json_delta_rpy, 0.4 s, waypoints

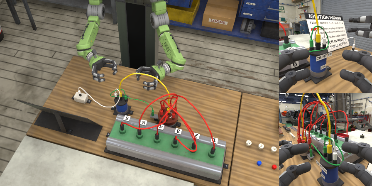R 563 61 1012, 57 82 1, 82 -57 -1, 50, tips 18 -33 132, 18 33 132, -18 33 132, -18 -33 132. L 516 209 957, 76 -65 2, -65 -76 0, 49, tips 18 33 132, 18 -32 132, -18 -33 132, -18 32 132. Base. Camera 1536 554 2252, -58 -20 -79, -30 96 -2

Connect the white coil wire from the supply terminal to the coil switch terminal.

{"right": {"position": {"x": -20.4, "y": -23.7, "z": 11.5}, "rotation": {"roll": 0.4, "pitch": -0.1, "yaw": 4.5}, "grip": 0.39, "thumb": {"thumb_x": 0.0, "thumb_y": 0.5, "thumb_z": 0.5}, "index": {"index_x": 0.0, "index_y": 0.3, "index_z": 0.4}, "middle": {"middle_x": 0.0, "middle_y": 0.2, "middle_z": 0.1}, "ring": {"ring_x": 0.0, "ring_y": -0.4, "ring_z": 0.4}}, "left": {"position": {"x": -0.9, "y": -0.6, "z": 0.5}, "rotation": {"roll": 0.1, "pitch": 0.0, "yaw": 0.0}, "thumb": {"thumb_x": 0.0, "thumb_y": 0.2, "thumb_z": -0.3}, "index": {"index_x": 0.0, "index_y": -0.9, "index_z": -0.2}, "middle": {"middle_x": 0.0, "middle_y": -0.3, "middle_z": 0.1}, "ring": {"ring_x": 0.0, "ring_y": 0.3, "ring_z": 0.1}}, "base": {"forward": -0.1, "left": 0.1, "turn_left": 0.0}}
